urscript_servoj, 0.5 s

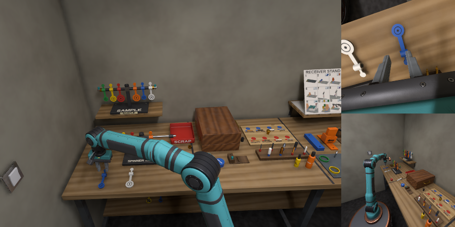R joints -29 13 85 1 78 62, 715 365 91, 5 5 -100, 54 84 7, 33. Base. Camera -215 454 939, 74 -42 -52, -51 -86 -4
servoj([-0.5032, 0.2301, 1.4777, 0.0195, 1.3581, 1.0783])
rq_move(179)
set_base([0.000, 0.000, 0.0000])

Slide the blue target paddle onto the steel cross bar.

servoj([-0.5203, 0.2839, 1.4434, 0.0014, 1.4078, 1.0396])
